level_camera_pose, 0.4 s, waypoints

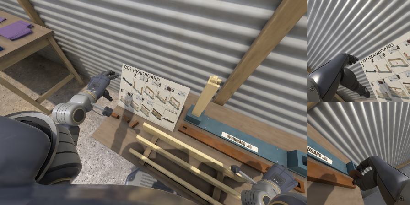R 527 617 38, 62 78 5, 62 -53 58, 12, tips 15 31 124, 24 58 126, 8 59 125, -10 43 56, -22 42 51. L -193 446 380, 14 83 55, -21 56 -80, 96, tips 15 12 123, 21 -106 124, 4 -106 125, -13 -107 122, -28 -104 102. Base. Camera 1448, 0 83 55, 100 0 0
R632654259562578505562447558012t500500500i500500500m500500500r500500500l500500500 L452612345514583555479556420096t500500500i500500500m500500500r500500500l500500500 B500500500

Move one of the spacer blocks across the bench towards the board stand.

R629647239542591498560474576000t503527489i498485494m498487494l501499500 L452611345514582555479557420096
